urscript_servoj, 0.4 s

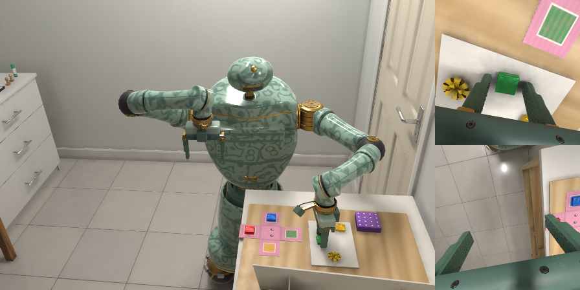R joints 147 37 -93 108 -97 123 -150, 453 -143 236, 0 0 -100, 0 100 0, 110. L joints 110 39 -87 83 -129 116 -80, 625 242 33, 0 1 -100, -100 -8 0, 49. Torso joints 143. Base. Camera 1632 53 1005, -85 -11 -52, -9 99 -5
servoj([2.5722, 0.6439, -1.6245, 1.8837, -1.6991, 2.1512, -2.6123]) # right
rq_move(0) # right
servoj([1.9167, 0.6878, -1.5129, 1.4489, -2.2466, 2.0173, -1.4015]) # left
rq_move(141) # left
set_torso([0.143])
set_base([0.000, 0.000, 0.0000])

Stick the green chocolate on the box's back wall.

servoj([1.9179, 0.6861, -1.5137, 1.4452, -2.2458, 2.0183, -1.4038]) # left
rq_move(206) # left
